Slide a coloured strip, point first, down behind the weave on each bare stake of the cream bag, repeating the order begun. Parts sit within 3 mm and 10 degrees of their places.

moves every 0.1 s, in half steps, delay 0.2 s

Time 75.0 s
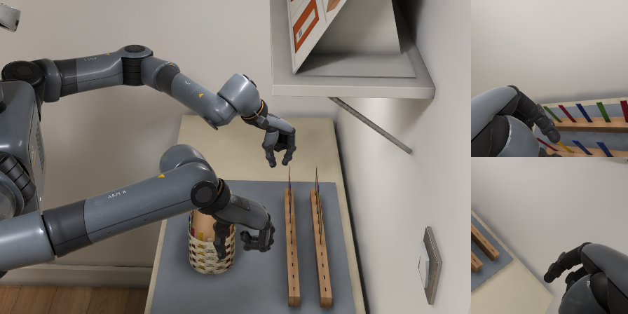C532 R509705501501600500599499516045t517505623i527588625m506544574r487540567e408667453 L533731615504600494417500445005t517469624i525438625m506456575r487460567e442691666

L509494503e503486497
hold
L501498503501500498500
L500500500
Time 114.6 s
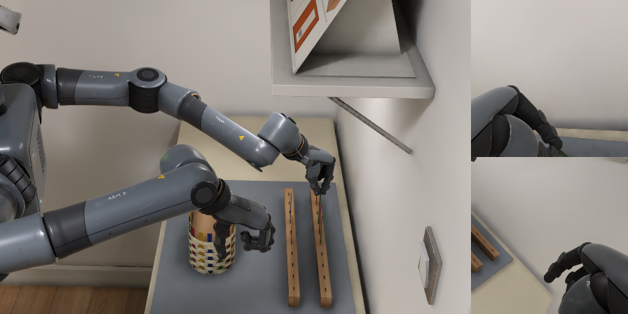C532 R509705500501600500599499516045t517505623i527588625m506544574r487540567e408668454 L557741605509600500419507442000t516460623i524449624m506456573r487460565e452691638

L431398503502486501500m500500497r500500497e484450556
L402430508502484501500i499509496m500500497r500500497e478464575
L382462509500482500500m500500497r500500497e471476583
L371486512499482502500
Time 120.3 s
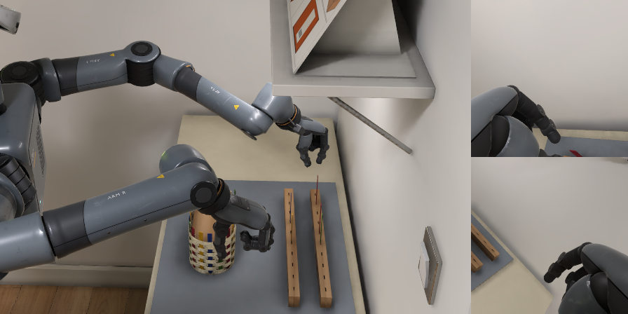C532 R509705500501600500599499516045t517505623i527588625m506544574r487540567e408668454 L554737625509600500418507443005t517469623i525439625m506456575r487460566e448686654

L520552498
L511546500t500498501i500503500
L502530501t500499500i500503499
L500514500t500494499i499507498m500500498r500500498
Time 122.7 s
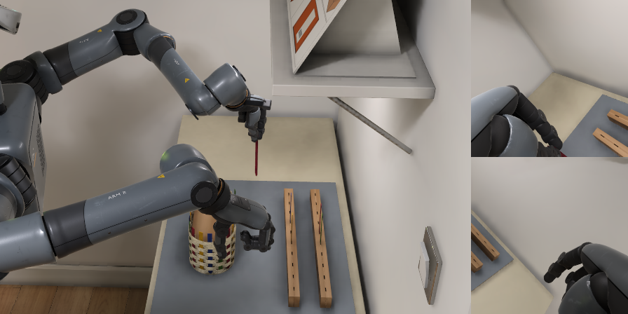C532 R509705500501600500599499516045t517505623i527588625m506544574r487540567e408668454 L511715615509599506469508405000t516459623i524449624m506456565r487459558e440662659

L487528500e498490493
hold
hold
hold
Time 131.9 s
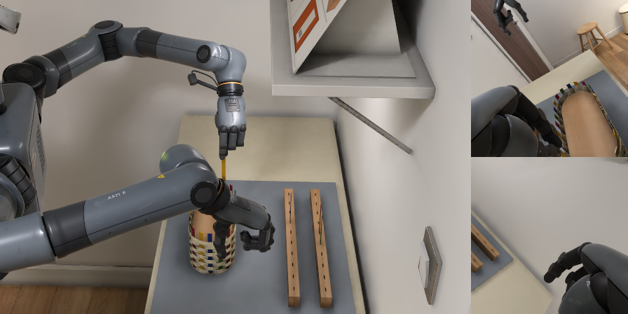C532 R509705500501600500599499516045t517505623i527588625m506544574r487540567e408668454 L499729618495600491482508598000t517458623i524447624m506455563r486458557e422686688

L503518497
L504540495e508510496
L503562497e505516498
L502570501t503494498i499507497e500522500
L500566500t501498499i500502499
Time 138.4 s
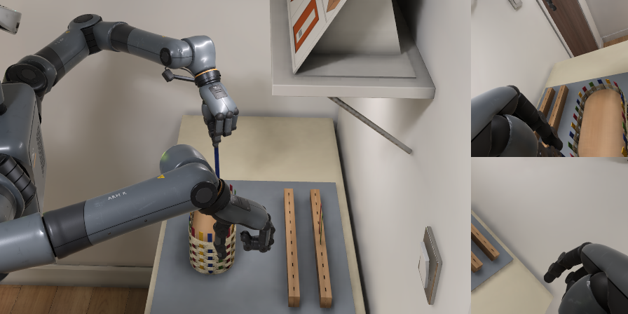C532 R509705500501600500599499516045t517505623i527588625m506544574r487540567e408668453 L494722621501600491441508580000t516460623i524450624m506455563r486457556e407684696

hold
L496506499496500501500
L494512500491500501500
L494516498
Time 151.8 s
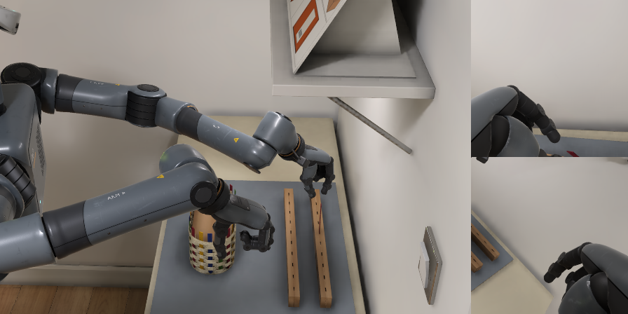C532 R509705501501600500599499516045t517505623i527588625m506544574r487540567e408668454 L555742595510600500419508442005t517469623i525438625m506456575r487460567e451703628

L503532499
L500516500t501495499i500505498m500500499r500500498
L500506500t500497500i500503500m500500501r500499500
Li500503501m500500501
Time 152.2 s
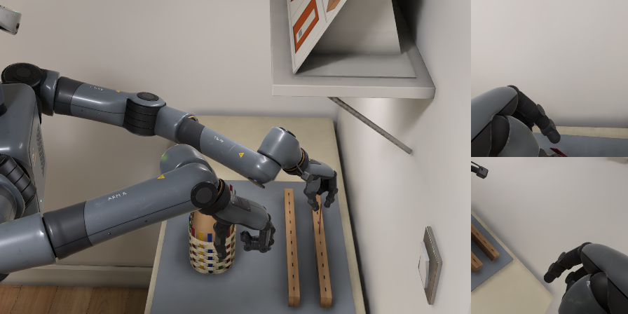C532 R509705500501600500599499516045t517505623i527588625m506544574r487540567e408668453 L556749595510600500418508443002t517467623i525440624m506456574r487460566e450705625

Lt500499501r500500501
Lt500498501i500504500
Lt500497501i500506500
Lt500495500i500506500
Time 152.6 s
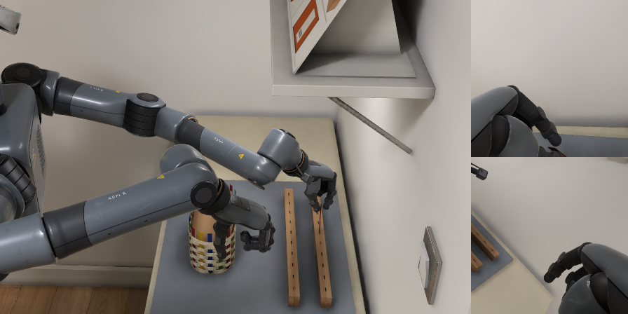C532 R509705500501600500599499516045t517505623i527588625m506544574r487540567e408668453 L556749595510600500418508443000t517465624i524444625m506456575r487460567e450706625

Lt500494500
L500496500t500496498i500505498m500500499
L500472500t500493497i499509496m500500497r500500498
L499442502t501490496i499512495r500500497
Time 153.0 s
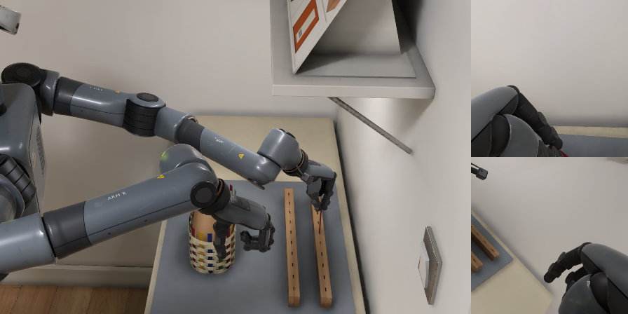C532 R509705500501600500599499516045t517505623i527588625m506544574r487540567e408668453 L556749595510600500418508443000t517461624i524448625m506456575r487460567e450706625

L495408502500502500500i499510496m500500497r500500497
L489384502500506500500t503490497m500500497r500500497
L467382510500516500500m500500497r500500497
L440392519500524500500m500500497r500500497
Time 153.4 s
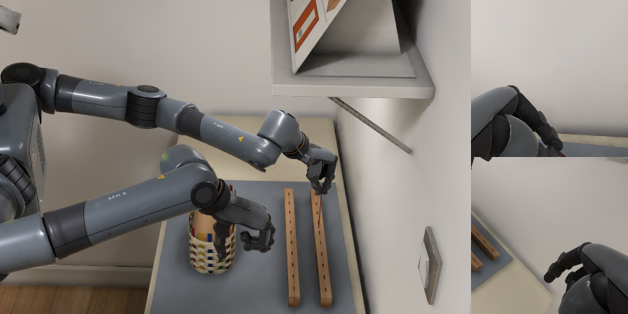C532 R509705500501600500599499516045t517505623i527588625m506544574r487540567e408668453 L555731595510600500418508444000t516460623i524450625m506456571r487460563e452699628

L413426531500530500500
L392458534500532500500m500500497r500500497e464528625
L379484536500532500500
L377496535501532503500m500500497r500499498
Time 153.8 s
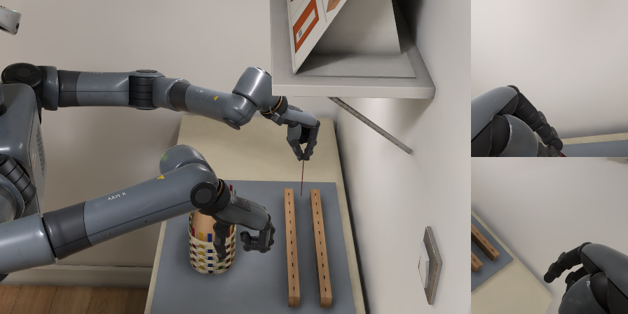C532 R509705500501600500599499516045t517505623i527588625m506544574r487540567e408668453 L538715600510599497408509462000t516460623i524450625m506456568r487460560e448701652

L373502534501534503500
L373502534501534503500
L373502534501534503500m500499498r500499499e421526586
L375502534501534503500e417516579
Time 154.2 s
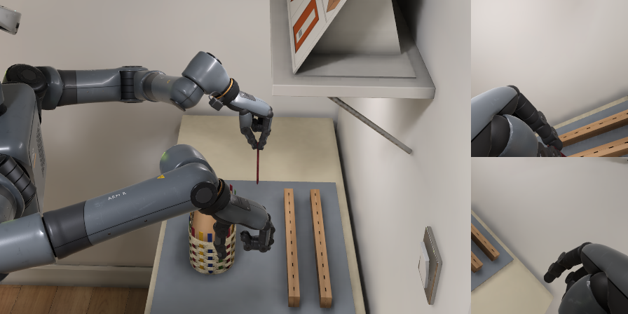C532 R509705500501600500599499516045t517505623i527588625m506544574r487540567e408668453 L511714607510599496402509485000t516460623i524450625m506456565r487459558e434709674

L383510531501528504500e414518569
L395520527501520504500e418530552
L431530516499510504500e439532527
L463538508499504502500e459526513
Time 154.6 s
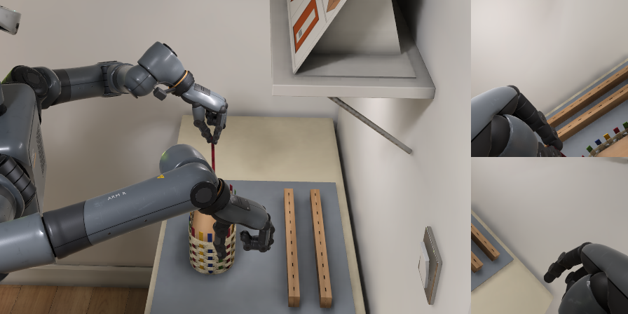C532 R509704501501600500599499516045t517505623i527588625m506544574r487540567e408668453 L487716615508599494401509505000t516460623i524450625m506455563r487458557e416714688

L489528502e482514504
hold
L500502500t504490497i499510496r500499499
hold
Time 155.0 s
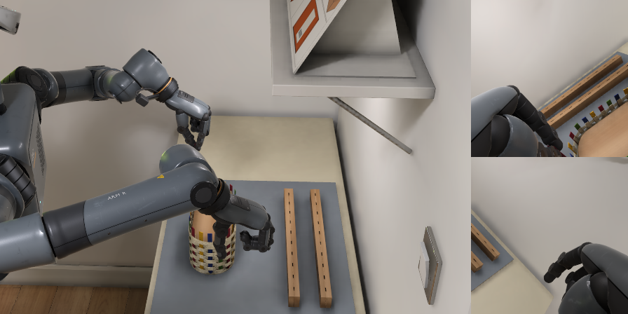C532 R509705500501600500599499516045t517505623i527588625m506544574r487540567e408668453 L482721616508600494401508507000t516460623i524450625m506455563r487458557e411718690

hold
L497506497
L496512492
L499514491
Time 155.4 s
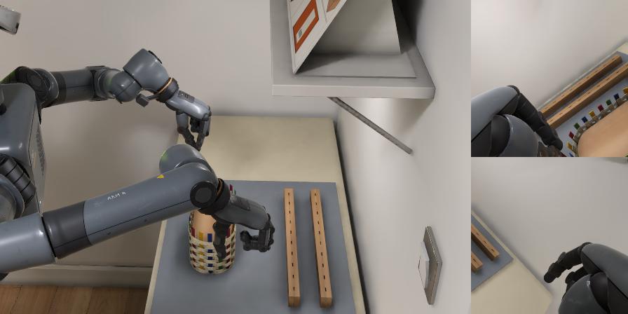C532 R509705500501600500599499516045t517505623i527588625m506544574r487540567e408668453 L482721615508600494401508507000t516460623i524450625m506455563r486457556e410718690

L503514492
L506514496
L506514496
L503516497
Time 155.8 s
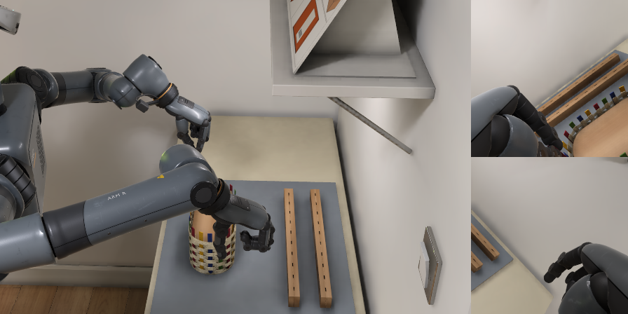C532 R509705500501600500599499516045t517505623i527588625m506544574r487540567e408668453 L482724614508600494401508507000t516460623i524450625m506455563r486457556e411719689

L500518500
L499514502
hold
hold
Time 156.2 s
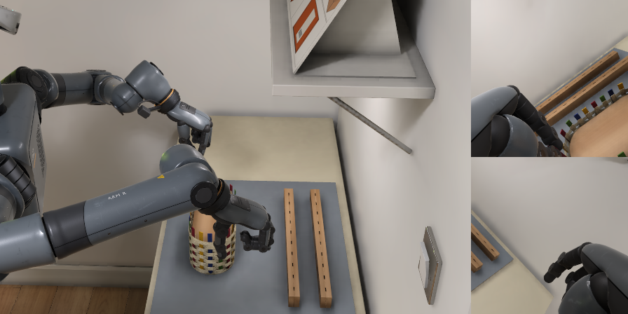C532 R509705500501600500599499516045t517505623i527588625m506544574r487540567e408668453 L482728614507600494401508507000t516460623i524450625m506455563r486457556e410720689

hold
L502518501
L506540502
L503560503
L502568501t503493498i499508497
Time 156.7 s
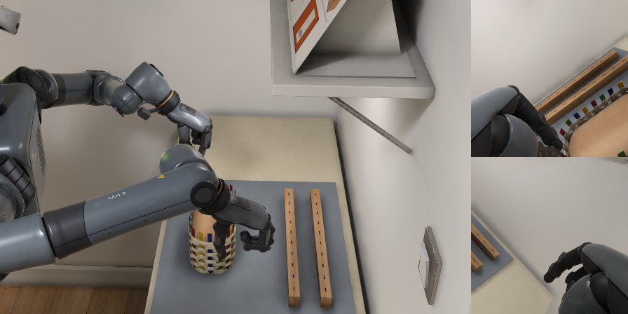C532 R509705500501600500599499516045t517505623i527588625m506544574r487540567e408668453 L483731614508600494401508507000t516460623i524450625m506455563r486457556e408722689

L500566500t501498499i500503499
L500556500t500501500i500499500
L500540500t500501500
L500522500t500501500i500498500
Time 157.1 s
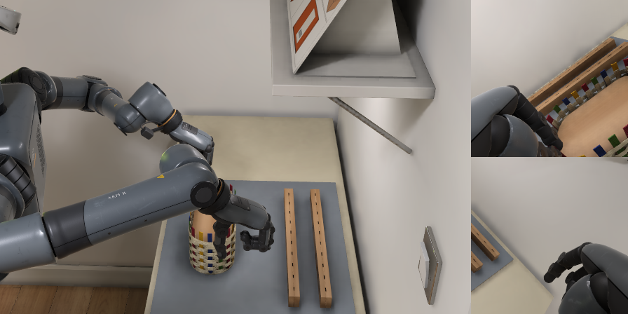C532 R509705500501600500599499516045t517505623i527588625m506544574r487540567e408668453 L483745614507600494401508507000t516461623i524449625m506455563r486457556e403727689

L500508500t500502500i500497500
Lt501506500i501493500m500500502r500501502
L500500500t501508500i501491500m500501506r500501505
L500494500t501505500m500502507r500501505
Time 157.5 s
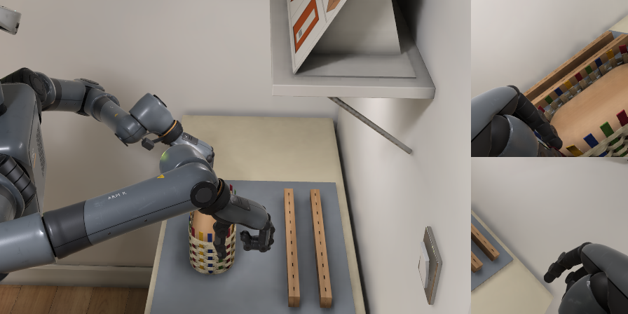C532 R509705500501600500599499516045t517505623i527588625m506544574r487540567e408668453 L483749614508600494401508507000t516463624i524446625m506455563r486457556e402728689

L500466500m500501507r500501505
L501430503t500501500i500498500m500500505r500501505
L505396510t500507500i501493500m500499504r500501505
L511376523t500512500i501488500e538446507
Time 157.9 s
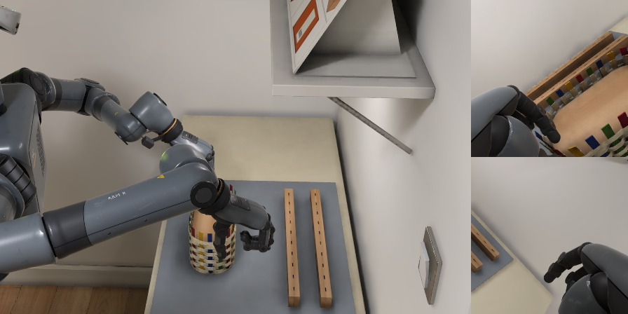C532 R509705501501600500599499516045t517505623i527588625m506544574r487540567e408668453 L483744614508599494401508507005t517469623i525438625m506457572r487459562e404726689

L517374536t500516500i501484500
L521390542t500518500i502483500
L518418538t500515500i501486500
L515448529
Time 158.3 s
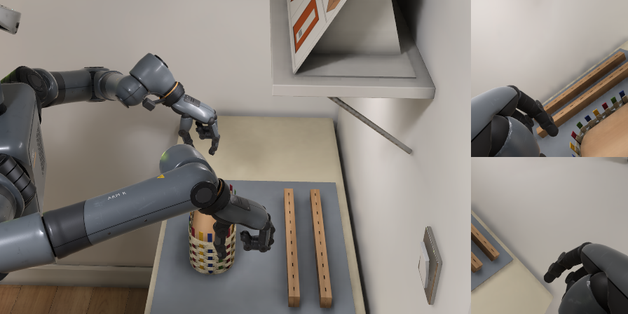C532 R509705500501600500599499516045t517505623i527588625m506544574r487540567e408668453 L486718620508600494401508507026t517483624i526424625m506456575r487459566e411715691

L509474516
L502490505
Li500499500
hold
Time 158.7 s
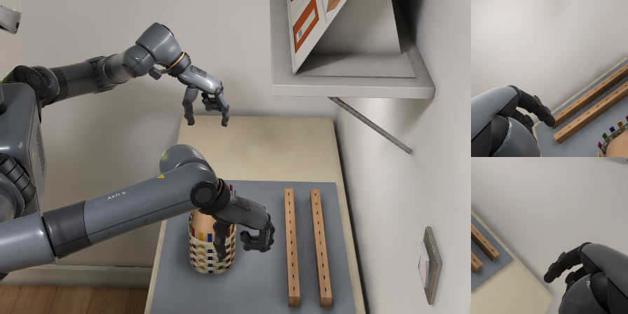C532 R509705500501600500599499516045t517505623i527588625m506544574r487540567e408668453 L489709625507600494401508507044t517495624i527413625m506456575r487459567e413711691

hold
hold
hold
hold
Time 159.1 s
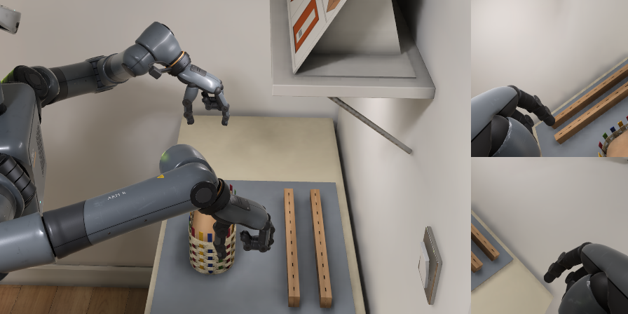C532 R509705500501600500599499516045t517505623i527588625m506544574r487540567e408668453 L489708625507600494401508507044t517495624i527412625m506456575r487459567e413711691

hold
hold
hold
hold
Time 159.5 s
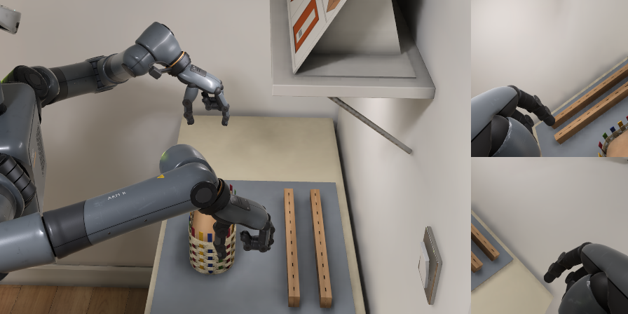C532 R509705500501600500599499516045t517505623i527588625m506544574r487540567e408668453 L489709625507600494401508507044t517495624i527412625m506456575r487459567e413711691

done
